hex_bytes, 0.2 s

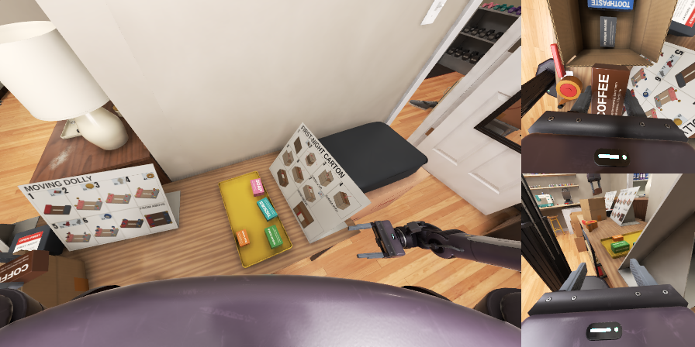R 329 620 160, -98 21 -3, -3 0 100, 80. L -594 481 52, 7 99 11, -51 -6 86, 56. Base. Head 0 54. Camera 751, 0 81 59, 100 0 0

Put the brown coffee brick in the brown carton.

80280080380080080045FAC780776F8408AE7BB84C800800800800800
